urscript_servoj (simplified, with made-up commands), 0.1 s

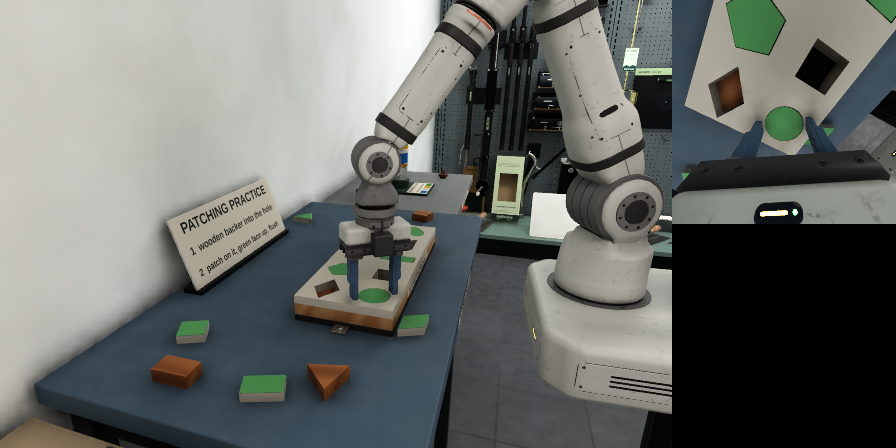R joints -22 19 126 0 35 80, 440 151 60, 0 0 -100, -85 -53 0, 61. Torso joints 572. Base. Camera 294 863 420, 27 -91 -32, -96 -28 -1
servoj([-0.3778, 0.3300, 2.2008, 0.0002, 0.6108, 1.3943])
rq_move(114)
set_torso([0.572])
set_base([0.000, 0.000, 0.0000])

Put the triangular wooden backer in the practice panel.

servoj([-0.3839, 0.3140, 2.1932, 0.0000, 0.6341, 1.4005])
rq_move(87)
